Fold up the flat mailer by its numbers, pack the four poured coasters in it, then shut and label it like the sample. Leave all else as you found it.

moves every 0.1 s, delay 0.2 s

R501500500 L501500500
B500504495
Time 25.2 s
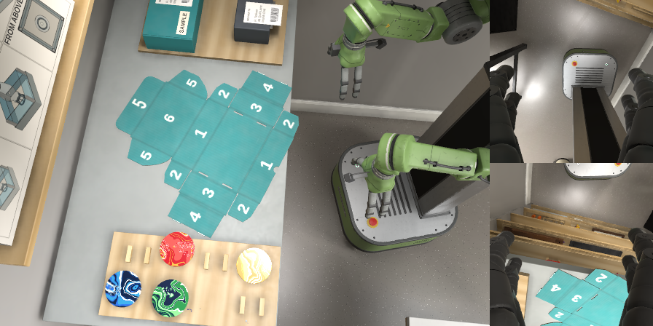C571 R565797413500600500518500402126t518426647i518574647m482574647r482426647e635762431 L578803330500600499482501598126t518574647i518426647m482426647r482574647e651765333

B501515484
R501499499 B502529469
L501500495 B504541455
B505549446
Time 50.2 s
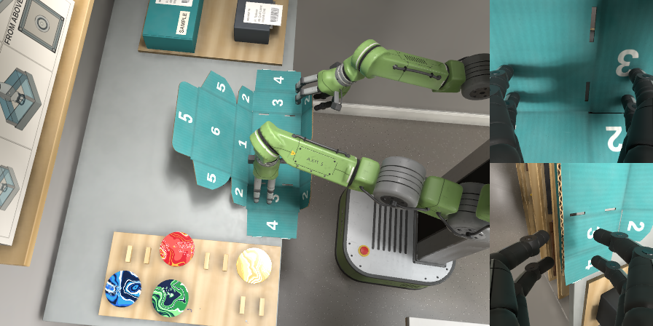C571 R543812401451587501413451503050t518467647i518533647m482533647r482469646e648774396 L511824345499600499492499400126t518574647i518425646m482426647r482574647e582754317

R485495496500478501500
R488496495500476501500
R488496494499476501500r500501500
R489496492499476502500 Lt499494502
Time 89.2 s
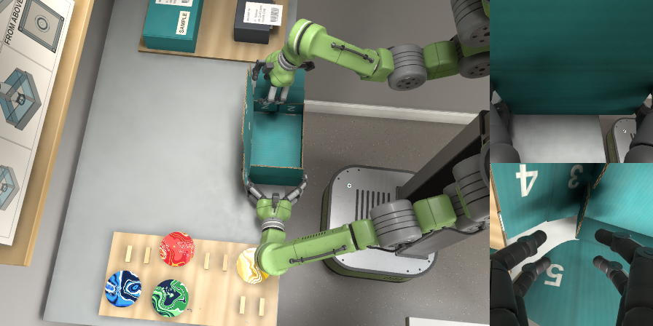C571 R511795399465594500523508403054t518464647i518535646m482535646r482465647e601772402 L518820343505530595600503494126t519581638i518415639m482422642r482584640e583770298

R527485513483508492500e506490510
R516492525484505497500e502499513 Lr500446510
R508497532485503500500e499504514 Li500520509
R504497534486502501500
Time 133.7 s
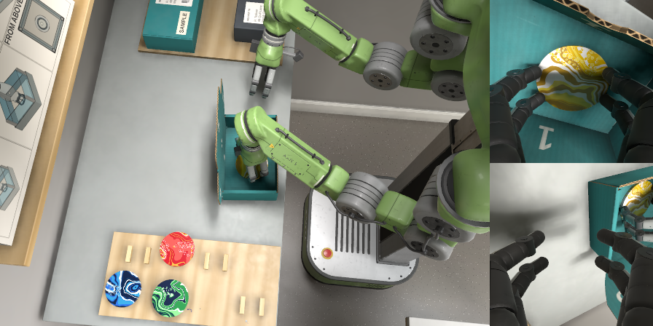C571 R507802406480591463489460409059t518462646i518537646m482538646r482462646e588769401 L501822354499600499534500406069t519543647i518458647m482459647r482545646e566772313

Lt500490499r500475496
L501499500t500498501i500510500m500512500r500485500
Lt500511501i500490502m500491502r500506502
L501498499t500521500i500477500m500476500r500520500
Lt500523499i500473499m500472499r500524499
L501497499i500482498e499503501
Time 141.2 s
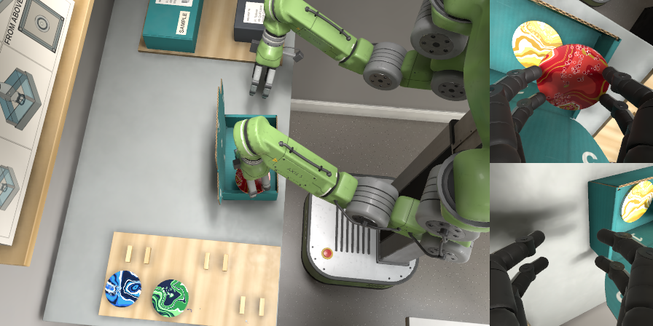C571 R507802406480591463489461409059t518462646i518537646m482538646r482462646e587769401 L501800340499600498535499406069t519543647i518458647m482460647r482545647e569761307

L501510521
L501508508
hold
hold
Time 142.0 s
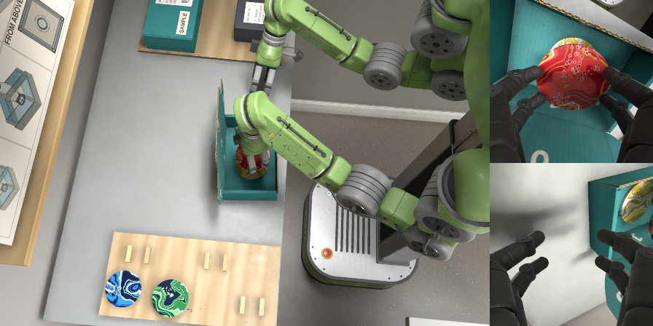C571 R507802406480591463489460409059t518462646i518537646m482538646r482462646e588769401 L501803354499600499534500406069t519543647i518458647m482460647r482545647e565761315

L501532499
L501526499
L501517499e501512499
L501508499
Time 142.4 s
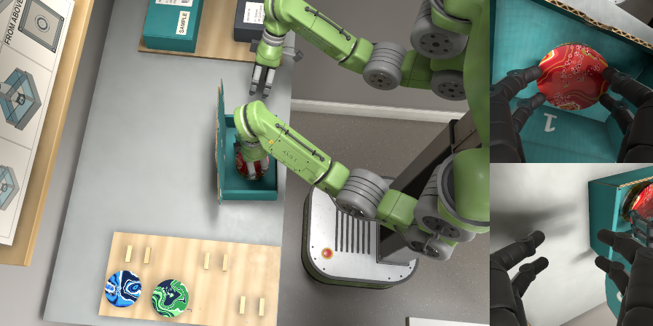C571 R507803406480591463489460409059t518462646i518537646m482538646r482462646e587769401 L501817354500600499534499406069t519543647i518458647m482460647r482545647e565768314

hold
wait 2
Lt499492500i500515499m500519497r500479498
L502500499t499505501i500500501m500502501r500495501
L502499499t499516501i500481501m500481501r500515501
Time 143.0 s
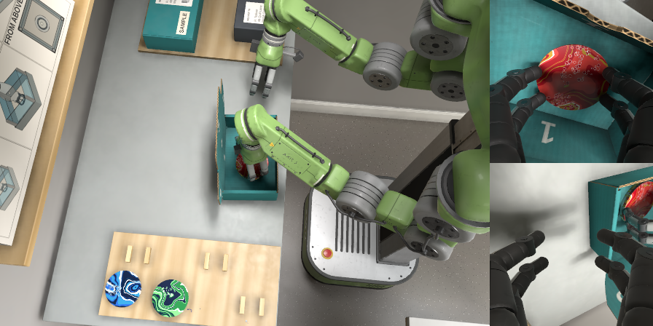C571 R507802406480591463489460409059t518462646i518537646m482538646r482462646e587769401 L501819354499600499534500406069t519543647i518458647m482460647r482545647e566771314

L501499499t500521500i500475500m500473500r500522500
L501499499t500520498i500475498m500473498r500525498
L501496499t500513498i500488498m500487498r500513498
L501487499t500506499i500496499r500504499
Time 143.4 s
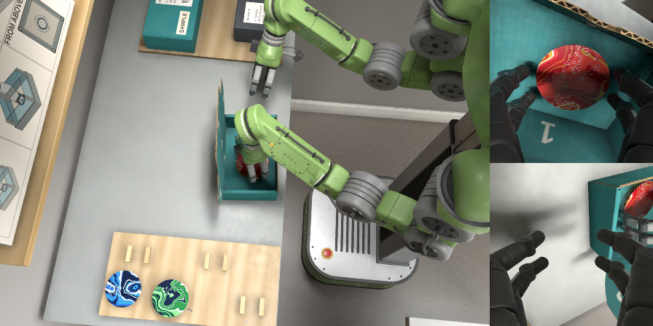C571 R507803406480591463489460409059t518462646i518537646m482538646r482462646e587769401 L501819354499600499534499406104t518560648i518440648m482440648r482560648e566771314

L501476499r500499500
L501462496t500498500
L501456488
L501468469
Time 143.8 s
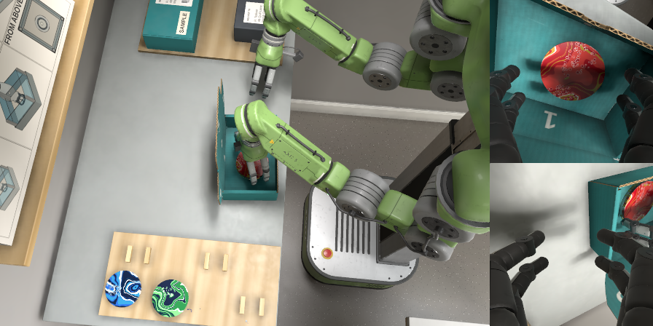C571 R507802406480591463489460409059t518462646i518537646m482538646r482462646e587769401 L501812354499600499534500406120t518569646i518433647m482433647r482568647e566768314

L501488450
L500499440
L500502437500499500500
L501504437
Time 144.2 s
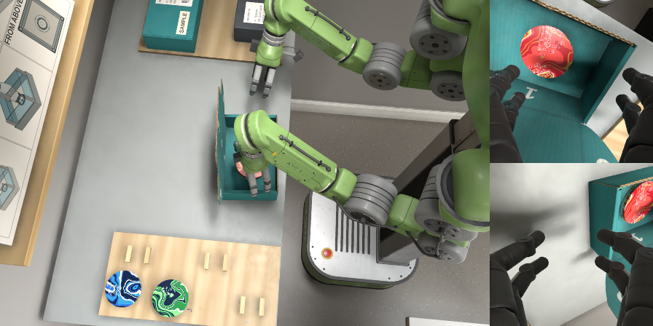C571 R507803406480591463489460409059t518462646i518537646m482538646r482462646e587769401 L501801338499600500534500406118t518567646i518433647m482433647r482567647e568761309

L501504439499499500500
L501504439
L499504439499499500500
L492504441
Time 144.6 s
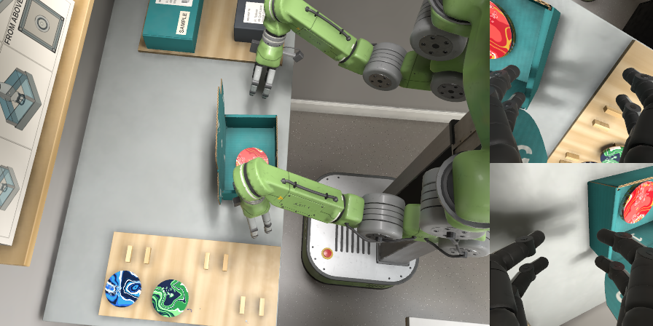C571 R507802406480591463489460409059t518462646i518537646m482538646r482462646e587769401 L501803311499600500535501406118t518567646i518433647m482433647r482567647e574764300

L482504444499498500500
L468504452
L456504461499498500500
L449503467
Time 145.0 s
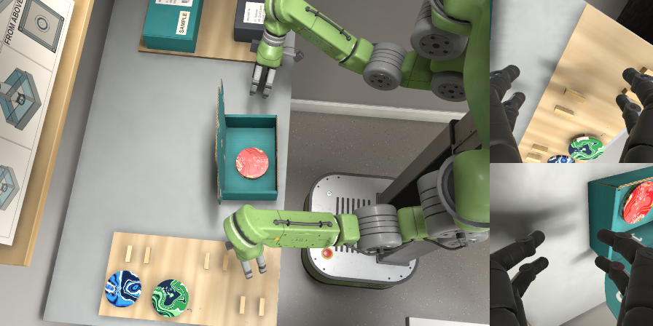C571 R507802406480591463489460409059t518462646i518537646m482538646r482462646e587769401 L496805287500600500537501407118t518567646i518433647m482433647r482567647e571765294

L447503469499498501500
L447502470
L448501471499498502500
L450502472
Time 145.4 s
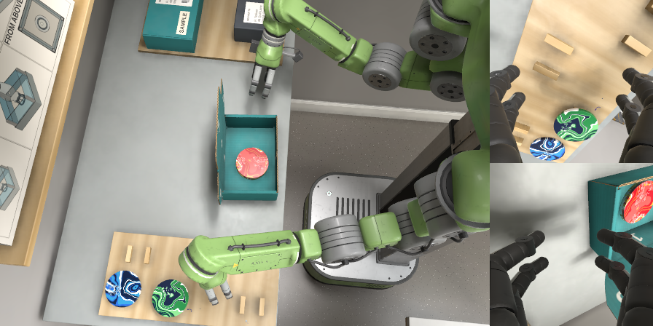C571 R507803406480591463489461409059t518462646i518537646m482538646r482462646e587769401 L474807272501600500540500408118t518567646i518433647m482433647r482567647e550762287

L454503475499499502500
L467506482499499502500
L481509490499499502500
L492506496
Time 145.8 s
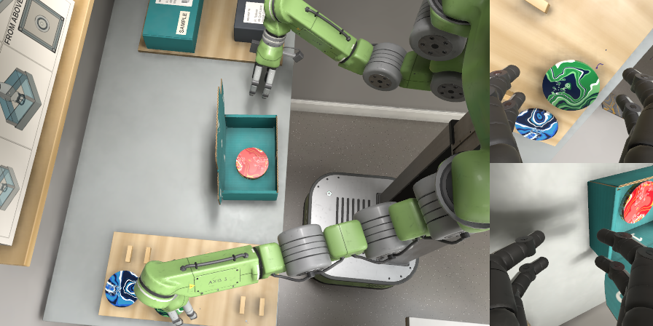C571 R507802406480591463489461409059t518462646i518537646m482538646r482462646e588769401 L453808261501600500541500409118t518567646i518433647m482433647r482567647e529753280

L498501499
hold
hold
hold
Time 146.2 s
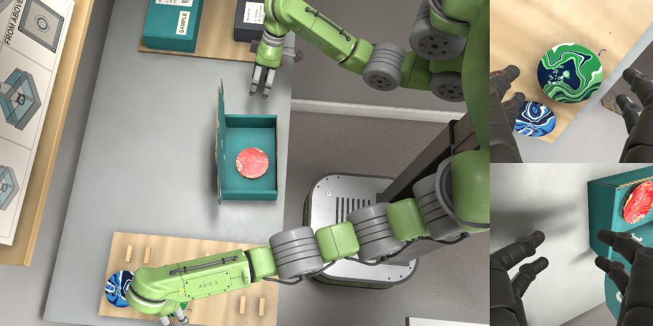C571 R507802406480591463489461409059t518462646i518537646m482538646r482462646e588769401 L450811259500600500542500409118t518567646i518433647m482433647r482567647e525751278

hold
L501499501
hold
hold
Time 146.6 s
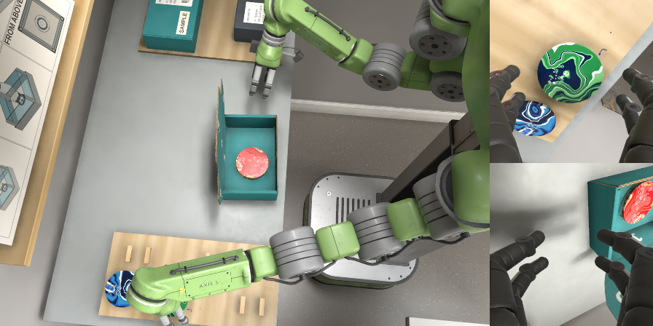C571 R507802406480591463489461409059t518462646i518537646m482538646r482462646e587769401 L450811259500600500542500409118t518567646i518433647m482433647r482567647e525751278

L501507501t500498500i500503500m500502500r500498500
L501516500t500492500i500509500m500508500r500492500
L501517500t500489500i500512500m500511500r500489500
L501513500t500490500i500512500m500511500r500489500
L501507500t500493500i500512500m500511500r500489500
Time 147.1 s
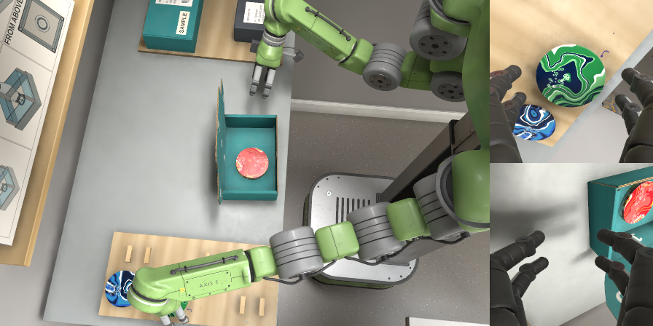C571 R507802406480591463489461409059t518462646i518537646m482538646r482462646e588769401 L450815259500600500542500409112t518564646i518436647m482435647r482564647e525752278

Lt500496500i500512500m500511500r500489500
Lt500496500i500505500m500511500r500489500
Lt500494500i500498500m500504500r500501500
Lt500500501i500502500m500501500r500499500
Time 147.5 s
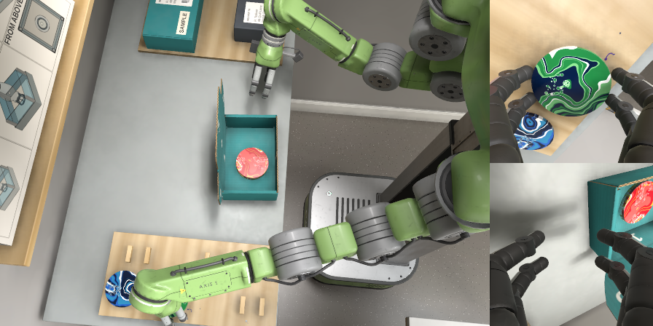C571 R507802406480591463489461409059t518462646i518537646m482538646r482462646e588769401 L449819259500600500542500409087t518553646i518450647m482449647r482551647e525753278

Lt500499501i500512500m500509500r500490500
Lt500493501i500521499m500519499r500481499
Lt500487500i500524498m500523498r500476498
Li500522498m500520498
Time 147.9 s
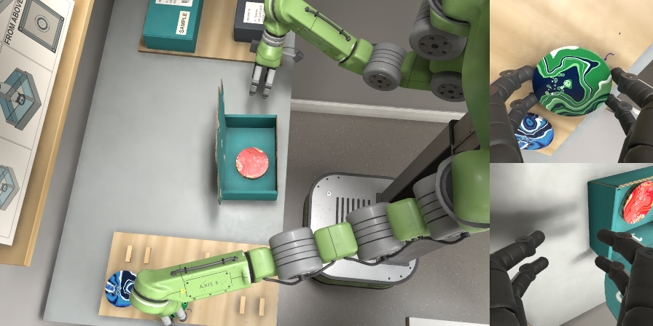C571 R507802406480591463489461409059t518462646i518537646m482538646r482462646e588769401 L449819259500600500542500409085t518552647i518451647m482451647r482551647e525753278

Li500521498r500475498
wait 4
L502498501
hold
hold
L502489500
